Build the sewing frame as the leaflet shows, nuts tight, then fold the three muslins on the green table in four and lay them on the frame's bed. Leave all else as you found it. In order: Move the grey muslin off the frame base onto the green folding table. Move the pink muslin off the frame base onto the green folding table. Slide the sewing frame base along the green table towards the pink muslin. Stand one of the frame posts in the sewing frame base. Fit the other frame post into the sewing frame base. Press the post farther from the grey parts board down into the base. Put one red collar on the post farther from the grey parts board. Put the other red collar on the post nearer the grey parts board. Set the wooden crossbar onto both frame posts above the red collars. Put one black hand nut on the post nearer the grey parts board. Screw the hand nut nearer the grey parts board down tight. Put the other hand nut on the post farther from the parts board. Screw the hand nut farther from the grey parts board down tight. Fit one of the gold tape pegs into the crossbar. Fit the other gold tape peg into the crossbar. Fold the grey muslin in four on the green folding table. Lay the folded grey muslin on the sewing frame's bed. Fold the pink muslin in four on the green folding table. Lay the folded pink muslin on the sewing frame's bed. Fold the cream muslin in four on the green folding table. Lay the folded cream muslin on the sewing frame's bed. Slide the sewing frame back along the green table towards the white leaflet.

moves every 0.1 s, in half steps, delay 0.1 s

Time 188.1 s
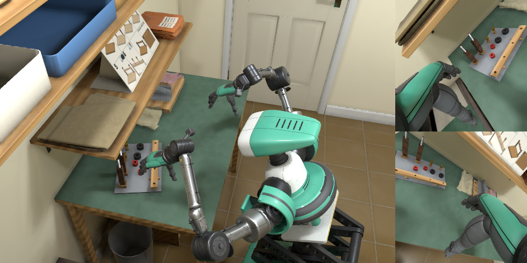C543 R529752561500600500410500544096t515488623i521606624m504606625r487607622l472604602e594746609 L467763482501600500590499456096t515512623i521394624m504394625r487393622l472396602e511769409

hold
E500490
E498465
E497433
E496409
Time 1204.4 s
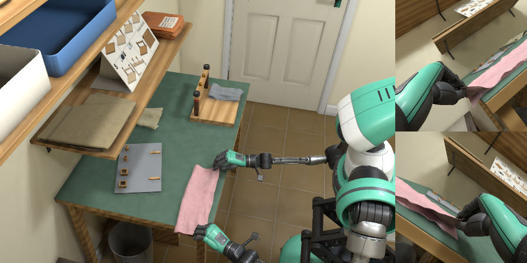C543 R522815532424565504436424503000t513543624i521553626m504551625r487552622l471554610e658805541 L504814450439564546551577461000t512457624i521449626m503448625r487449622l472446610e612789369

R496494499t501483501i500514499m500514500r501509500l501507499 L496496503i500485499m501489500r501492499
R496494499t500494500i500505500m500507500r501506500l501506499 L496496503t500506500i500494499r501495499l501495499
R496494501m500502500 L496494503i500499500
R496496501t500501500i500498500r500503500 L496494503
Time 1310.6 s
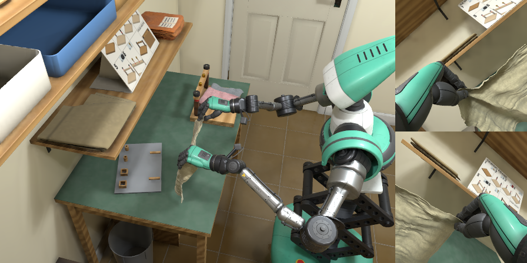C543 R505757551436576508424435510000t516540625i523550625m504547626r488547622l472549609e606778599 L488757489442577527569564467000t517459625i519448626m504453625r487453622l472451609e592751408

hold
hold
hold
hold
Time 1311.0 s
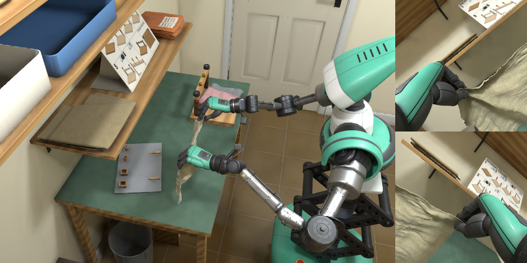C543 R505757552436576508424435510000t516540625i523550625m504547626r488547622l472549609e606778599 L488757489442577527569564468000t517459625i519448626m504453625r487453622l472451609e592751408

hold
hold
hold
hold
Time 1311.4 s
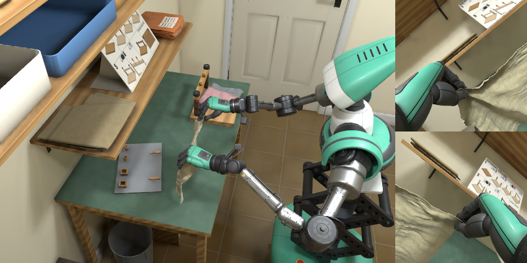C543 R505757552436576508424435510000t516540625i523550625m504547626r488547622l472549609e606778599 L488757489442577527569564468000t517459625i519448626m504453625r487453622l472451609e592751408

hold
hold
hold
hold
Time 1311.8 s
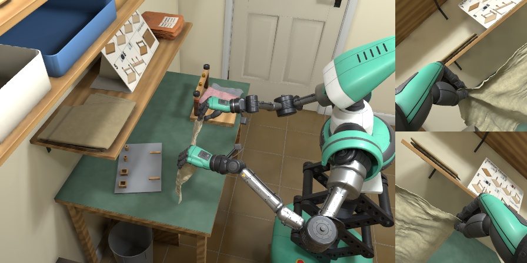C543 R505757552436576508424435510000t516540625i523550625m504547626r488547622l472549609e606778599 L488757489442577527569564468000t517459625i519448626m504453625r487453622l472451609e592751408

hold
hold
hold
hold
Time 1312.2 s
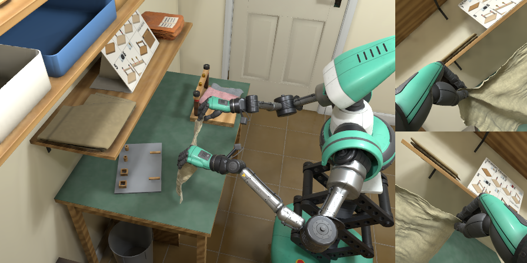C543 R505757551436576508424435510000t516540625i523550625m504547626r488547622l472549609e606778599 L488757489442577527569564468000t517459625i519448626m504453625r487453622l472451609e592751408

hold
hold
hold
hold
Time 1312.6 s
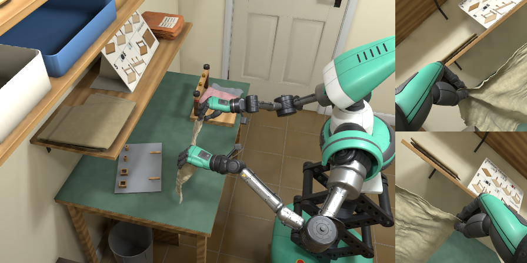C543 R505757551436576508424435510000t516540625i523550625m504547626r488547622l472549609e606778599 L488757489442577527569564468000t517459625i519448626m504453625r487453622l472451609e592751408

hold
hold
hold
hold
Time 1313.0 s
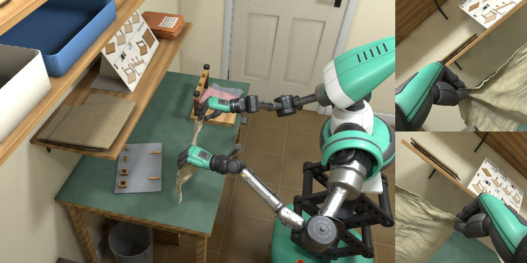C543 R505757551436576508424435510000t516540625i523550625m504547626r488547622l472549609e606778599 L488757489442577527569564468000t517459625i519448626m504453625r487453622l472451609e592751408

hold
R492500503500500498500e495490505 L494500501
R485500504e492482511 L485500504
R477500508e488474514 L477500506500500498500
R471500509e487478508 L471502509
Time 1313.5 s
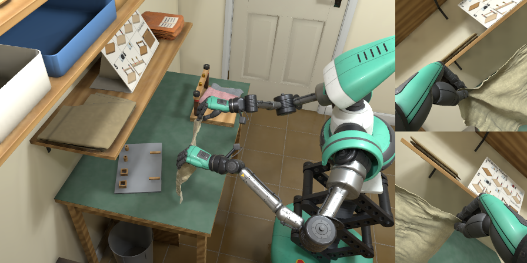C543 R503757552436577508424436510000t516540625i523550625m504547626r488547622l472549609e605777600 L487757489442577527569564467000t517459625i519448626m504453625r487453622l472451609e591751409

R467502509500500498500 L467502509
R467504509 L465506510
R465504510500498498500 L465506510500500498500
R469510509 L469508507
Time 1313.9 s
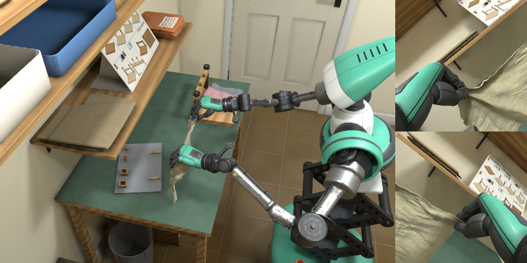C543 R497757554437578508423437510000t516540625i523550625m504547626r488547622l472549609e602773600 L480758491443577527570563467000t517459625i519448626m504453625r487453622l472451609e586754414

R477514508500500498500 L477512506498498498500
R489516506500500498500 L486516504498498498500
R499526504 L498526502
R507536505 L507536503
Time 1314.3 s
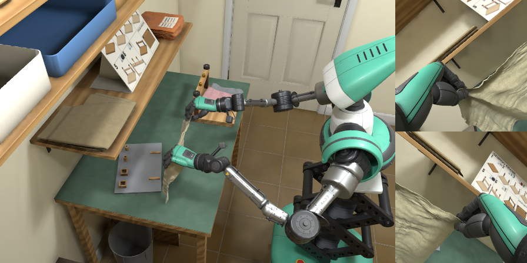C543 R492760555439579507422438509000t516540625i523550625m504547626r488547622l472549609e601772599 L475760493444579526571562467000t517459625i519448626m504453625r487453622l472451609e583756418

R511544504 L511542504
R513544504 L513542506e511510494
R517542503 L517542505
R519538503500500502500 L519538503500500502500
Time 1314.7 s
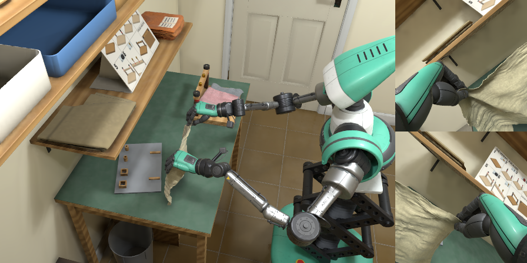C543 R494769556439579507422438509000t516540625i523550625m504547626r488547622l472549609e605776600 L477769494444579526572562467000t517459625i519448626m504453625r487453622l472451609e585759417

R523536504 L523538504
R525536504500502502500 L525536504503500504500
R527536504500500502500 L527536504
R527536504501500504500 L529534506
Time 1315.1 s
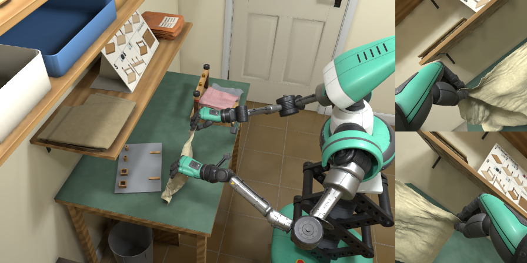C543 R498776557438578508423437509000t516540625i523550625m504547626r488547622l472549609e610781602 L481777494443578526571563468000t517459625i519448626m504453625r487453622l472451609e588762416

R527534504 L527532506500498502500
R527534504501500504500 L527534506501498504500
R525534504 L527536504503500504500
R527536504501500504500 L527536504503500504500
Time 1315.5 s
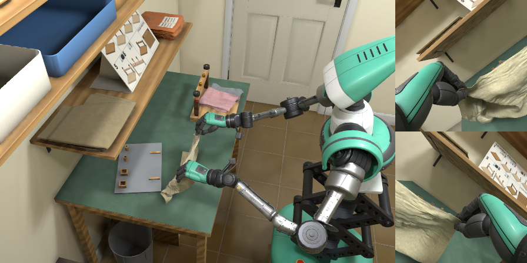C543 R503784558436576508424435509000t516540625i523550625m504547626r488547622l472549609e617786604 L487784495441576526570565469000t517459625i519448626m504453625r487453622l472451609e593767415

R527536506501502504500 L527534506503500504500
R527534504501500504500 L527534506501500504500
R527532504501500504500 L527534506501500504500
R529534506501500504500 L529532506501498506500
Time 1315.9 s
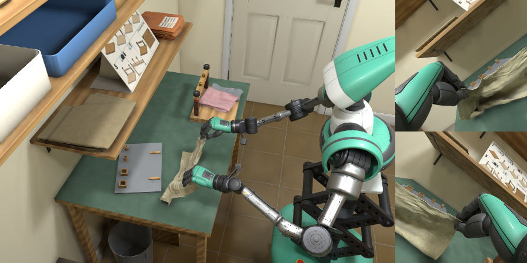C543 R509791559434574508426433509000t516540625i523549625m504547626r488547622l472549609e624791606 L492791496439574527568567470000t517459625i519448626m504453625r487453622l472451609e599773415

R529532506501500504500 L529530506503498506500
R529530506501500506500 L529530506
R531530505 L531530505503500504500
R533530505501500504500 L531530507503500504500
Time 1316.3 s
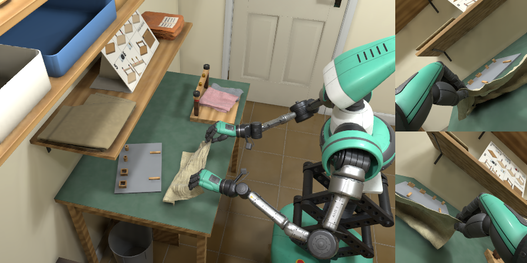C543 R515798560431572509428431508000t516540625i523549625m504547626r488547622l472549609e631794607 L498798497436572528566569472000t517459625i519448626m504453625r487453622l472451609e606780417

R533530507501500504500e534508513 L533530507501498506500e541532514
R533528507501500506500e534506513 L533528507501498506500e543532516
R533528507501500506500e536506511 L536526509
R535526507 L536524509503500504500
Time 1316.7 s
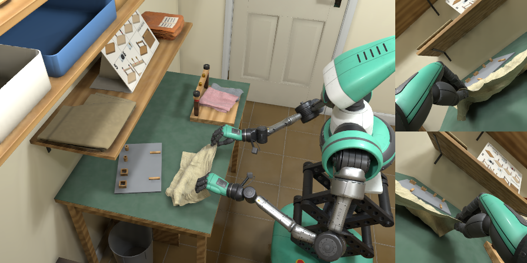C543 R521804561429570509431428508000t516540625i523549625m504547626r488547622l472549609e638796609 L505804498434569528564572473000t517459625i519448626m504453625r487453622l472451609e614787420

R536524509501500504500 L536522509503498506500
R536522509499500504500 L536522509503498506500
R536520511501500504500 L536520511
R538518512501500504500 L536518513501500504500
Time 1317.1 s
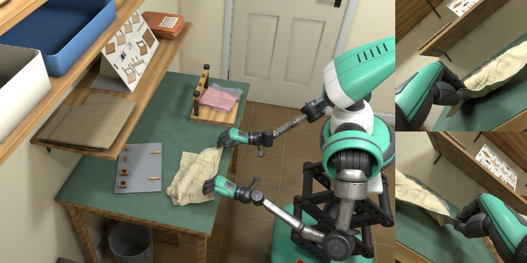C543 R529809563426567509433426508000t516540625i523549625m504547626r488547622l472549609e646797611 L512809500431567528562574475000t517459625i519448626m504453625r487453622l472451609e625793425

R539518514501502504500 L539516514503498504500
R538516512e533494517 L541514514503498504500
R538512512501500504500 L538512512
R538510508501500504500 L538510510501498504500
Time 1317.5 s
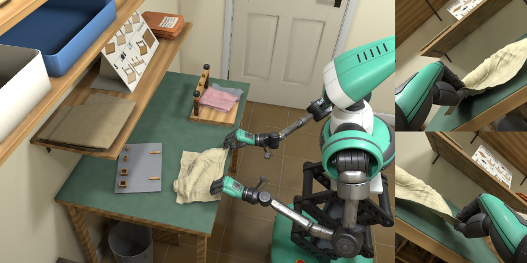C543 R537812565425565509435424508000t516540625i523549625m504547626r488547622l472549609e654796614 L520812502429565528561576476000t517459625i519448626m504453625r487453622l472451609e636798432

R535510507501500504500 L533510507501498504500
R531508505501500504500 L531508505503500504500
R527504504 L527504506503500504500
R521504503500500502500 L523502503
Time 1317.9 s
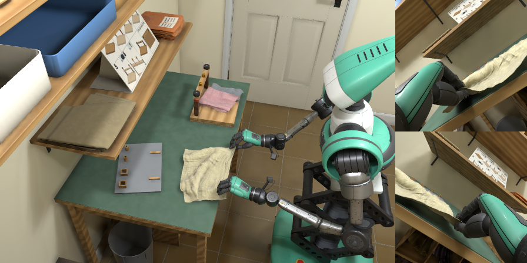C543 R544814567423563509438422507000t516540625i523549625m504547626r488547622l472549609e660795617 L527814504428563528559578477000t517459625i519448626m504453625r487453622l472451609e647800439

R517504503 L516502501500500502500
R512502502500500502500 L512502500
hold
L502500500
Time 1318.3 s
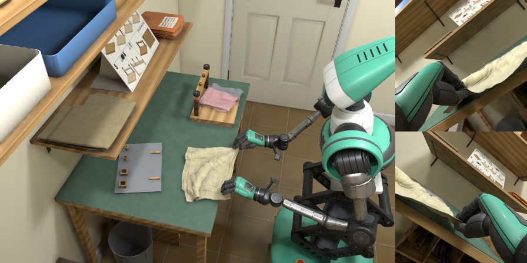C543 R548815567422562509439421507000t516540625i523549625m504547626r488547622l472549609e663794618 L531815504427562528558579478000t517459625i519448626m504454625r487453622l472451609e653800444

hold
hold
hold
L500502500500500502500t500480491i500513495
L498504500t499490495i501504498m500496499r499492501l498494501
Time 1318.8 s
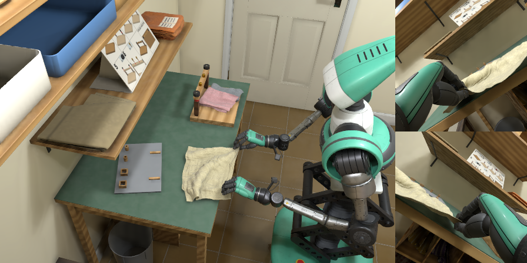C543 R548815567422562510439421507000t516540625i523549625m504547626r488547622l472549609e664794618 L531815504427562528558579478000t517459625i519448626m504453625r487453622l472451609e654800444

L496506501503500504500t498509499i502488500m500482500r499480502l498483501
L496508501503500506500t498520500i501480501m500478501r498473501l500475500
L496510501t498523500i500479499m500476500r500481500l501481499
L495510497501500504500t499516500i500486499m500486500r502490498
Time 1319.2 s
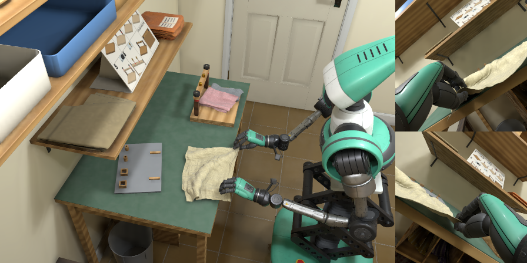C543 R548815567422562510439421507000t516540625i523549625m504547626r488547622l472549609e664794618 L530816504425559529556580479011t516465624i521439626m504439625r486436623l470436611e656802451

L493508493501500504500t500506500m500493500l501495499
L494508489503500504500i500499500
L494506487503500504500l501498500e505502534
L496504486
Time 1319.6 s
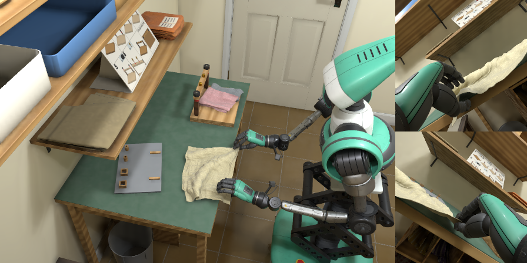C543 R548815567422562510439421507000t516540625i523549625m504547626r488547622l472549609e664794618 L529818503424557530553582479040t515481624i521426625m504426625r488426621l472424609e658802458

L496502486
R502500500 L494500485
L493500483
L495500483
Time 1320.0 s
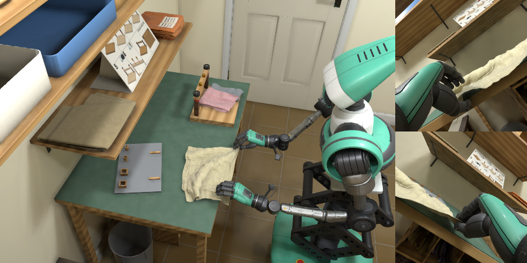C543 R548815567422562510439421507000t516540625i523549625m504547626r488547622l472549609e664794618 L528819500423556530553583480040t515481624i521426625m504425625r488426621l472424609e658803460

L496500485
L496500486
L496500490
L497498494
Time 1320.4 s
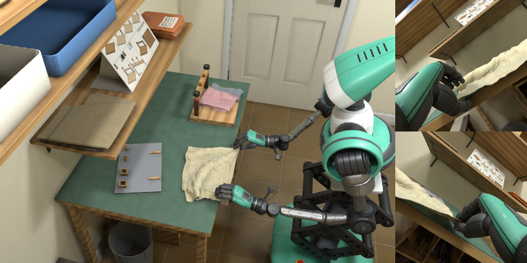C543 R548815567422562510439421507000t516540625i523549625m504547626r488547622l472549609e664794618 L527819497423556530553583480040t515481624i521426625m504425625r488426621l472424609e657803457

L498494498
L498492500
L500488500
L500486500
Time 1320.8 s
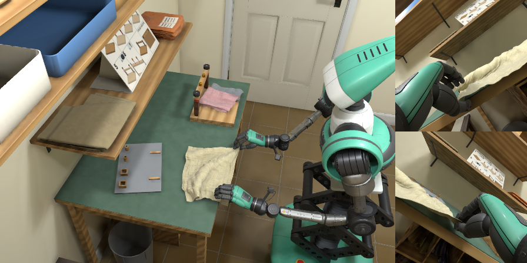C543 R548815567422562510439421507000t516540625i523549625m504547626r488547622l472549609e664794618 L527818496423556530553583480040t515481624i521426625m504425625r488426621l472424609e656803456

L500488500
L500492500
L500494500
hold
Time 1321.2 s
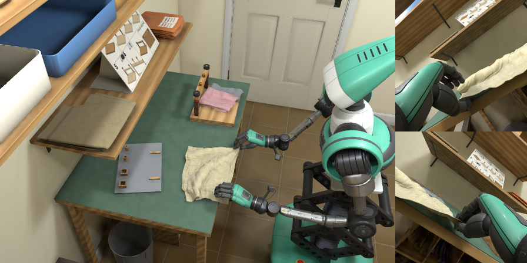C543 R548815567422562510439421507000t516540625i523549625m504547626r488547622l472549609e664794618 L527816496423556530553583480040t515481624i521426625m504425625r488426621l472424609e656802453

hold
L500500500
Lt500497500i500503500m500503500r500502500l500502500
L502502500t500495500i500505500m500505500r500505500l500505500
L504504499t500495500i500505500m500505500
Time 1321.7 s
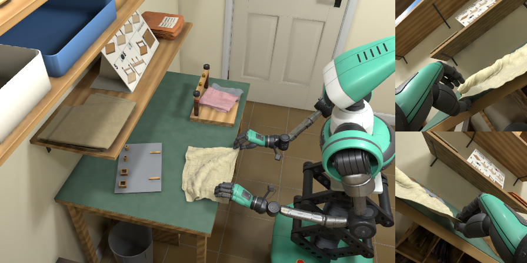C543 R548815567422562510439421507000t516540625i523549625m504547626r488547622l472549609e664794618 L527815496423556530553583480037t515479624i521428625m504427625r488427621l472425609e656802453

L504504501t500495500i500505500m500505500r500505500l500505500
L504504501t500496500i500505500m500505500r500504500l500505500
L504504499t500496500i500505500m500505500r500504500l500505500
L504504499t500496500i500505500m500505500r500504500l500505500
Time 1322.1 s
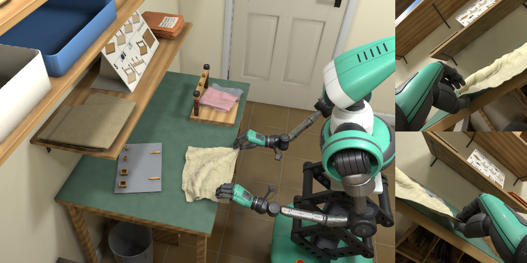C543 R548815567422562510439421507000t516540625i523549625m504547626r488547622l472549609e664794618 L527816496423556530553583480025t515474624i521434626m504433625r488433621l472431609e657802454

Lt500496500i500505500m500505500r500504500l500505500
L504502499t500496500i500506500m500505500r500504500l500506500
L504504499t500496500i500506500m500506500r500504500l500506500
L504504499t500495500i500506500m500506500r500504500l500506500
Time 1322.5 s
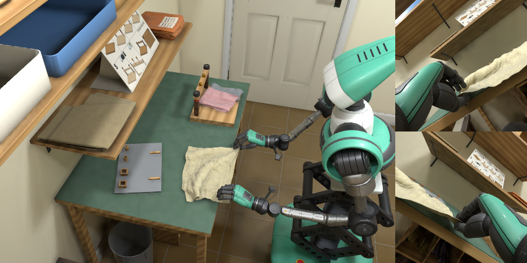C543 R548815567422562510439421507000t516540625i523549625m504547626r488547622l472549609e664794618 L528817496423556530553583480014t515469624i521440626m504439626r488438621l472438609e657802455

L502504500t500495500i500506500m500506500r500504500l501506500
L502502500t500495500i500506500m500506500r500504500l501506500
L502502502t499495500i500506500m500506500r500504500l500506500
Lt499495500i500507499m500506500r500505500l500506500
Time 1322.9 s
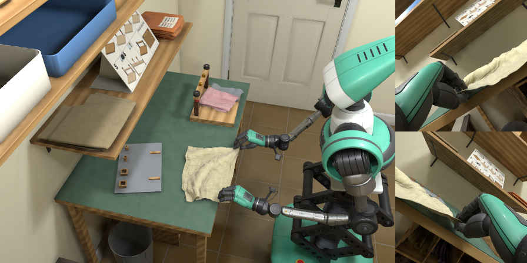C543 R548815567422562510439421507000t516540625i523549625m504547626r488547622l472549609e664794618 L529818496423556530553583480001t516464625i521447626m504447626r488442621l473445610e658802457

L502500500t500495500m500506500r500505500l500505500
Lt500494500r500505500
Lt500492499m500503499r500505500
L500500500t501489497i499505499m500504498r500505500
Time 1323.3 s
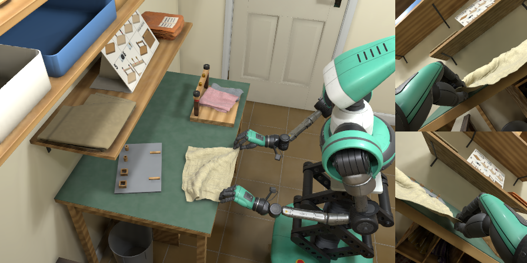C543 R548815567422562510439421507000t516540625i523549625m504547626r488547622l472549609e664794618 L529818496423556530553583480000t515462626i521450626m504451627r488448622l472451610e659802457

Lt502482493i499510496m501506496
Lt503476490i498514495m501508496
hold
Li499512495m501507496
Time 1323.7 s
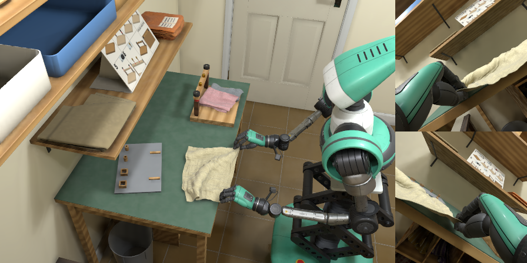C543 R548815567422562510439421507000t516540625i523549625m504547626r488547622l472549609e664794618 L529818496423556530553583480000t514461625i520450625m504452626r488452622l472451610e659802457

hold
R500498500 L500498500
R496490501 L498490500
R494482501500500498500 L494480501498500498500
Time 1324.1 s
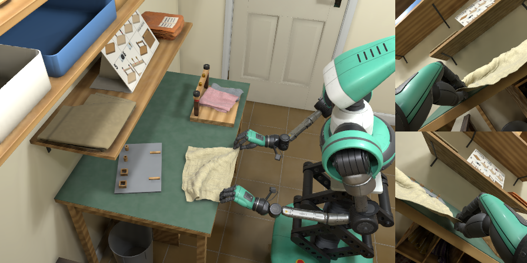C543 R548814567422562510439421507000t516540625i523549625m504547626r488547622l472549609e664794618 L529818496423556530553583480000t515461625i521450626m505451626r488453622l472451610e659802457

R490470502499500494500 L490466502497502494500
R486460502499500492500 L488456504496504490500
R484450502499500492500e476490514 L488448504496504490500
R484448502499500492500 L488448504496504488500
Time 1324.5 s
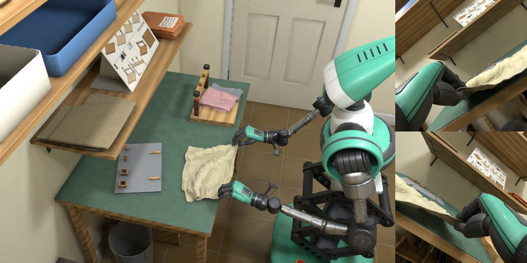C543 R546808568424565509436424508000t516540625i523549625m504547626r488547622l472549609e662793619 L527811497426560530556580477000t515461625i521450626m505451626r488453622l472451610e651799439

R486446504499498492500 L488444504496506488500e399426384
R486444504499498492500 L488444502494508487500e404420404
R488444504500498490500 L488444500492508489500e413418425
R488444502500498490500 L488444502492508489500
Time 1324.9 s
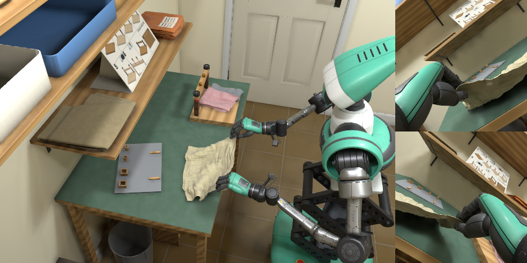C543 R543797568429569508431428508000t516540625i523549625m504547626r488547622l472549609e656791622 L524799497433567531561574473000t515461625i521450626m505451626r488453622l472451610e631785415

R490444502498496490500 L490442502494506489500
R490444502498496490500 L490442502494506487500
R492444503498498490500 L492442501494508489500
R494442501498498490500 L494442501494508489500
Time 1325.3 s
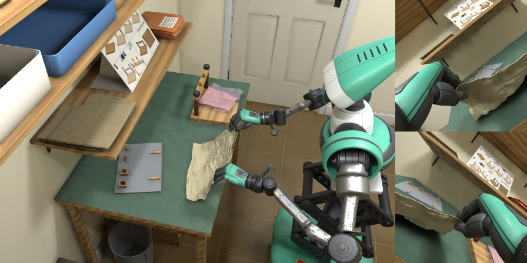C543 R541786569434575506426434507000t516540625i523549625m504547626r488547622l472549609e649788624 L522788498440574531565568466000t515461625i521450626m505451626r488453622l472451610e616768405

R496444501500498490500 L496442499494508489500
R498444498500498490500 L496442499492506489500
R498444500500498490500e456478505 L496442499493506491500
R498444500498498488500e454474505 L498442498494506491500
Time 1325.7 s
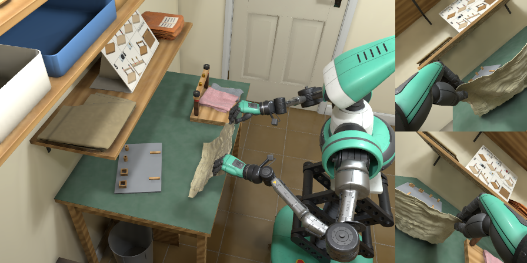C543 R540775569439579505421439506000t516540625i523550625m504547626r488547622l472549609e641785625 L521776498447579530568561460000t515461625i521450626m505451626r488453622l472451610e608750400

R498442500498498488500 L498442498494506489500
R498444500498496490500 L496442499494506489500
R498448500500496490500 L496444499494506491500
R500452500500498490500 L498450498495506493500
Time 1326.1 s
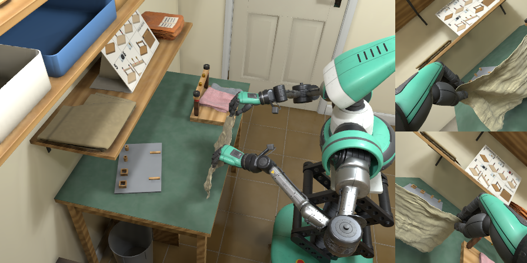C543 R540764569446584503416446505000t516540625i523550625m504547626r488547622l472549609e632780625 L521764498454584529570554454000t515460625i521450626m505451627r488453622l472451610e606740400

R500462498 L500462500497504494500
R500474500499500496500 L500472502497504494500
R500486500
L500494500
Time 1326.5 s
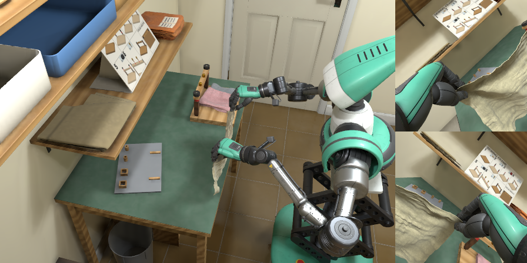C543 R540757569450586503414450505000t516540625i523550625m504547626r488547622l472549609e625777624 L521757498459587529571550450000t515460625i521450626m505451627r488453622l472451610e603742401

hold
hold
hold
hold
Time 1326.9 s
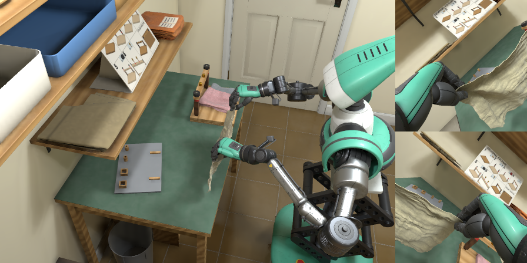C543 R540756569450586503414450505000t516540625i523550625m504547626r488547622l472549609e625776624 L521757498459587529571550450000t515460625i521450626m505451627r488453622l472451610e603742401

B499503500
B498510500
B495520500
B493530500
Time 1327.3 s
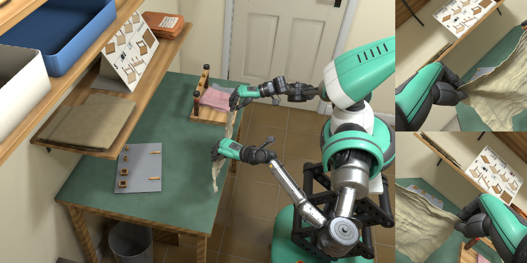C543 R540757567450586502414450505000t516540625i523550625m504547626r488547622l472549609e625776622 L521757496459587528571550450000t515460625i521450626m505451627r488453622l472451610e603742399

B490538500
B489544500
B488548501
B488551501
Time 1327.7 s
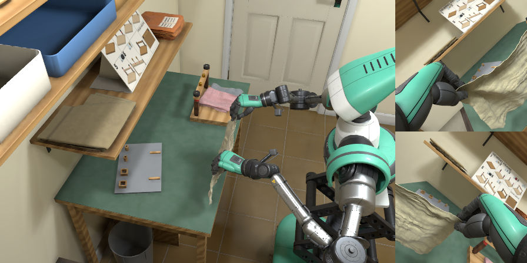C543 R540756549450586503414450505000t516540625i523550625m504547626r488547622l472549609e625776607 L521757479459587528571550450000t515460625i521450626m505451627r488453622l472451610e603742384

B487550500
B488548500
B489543500
B491537500
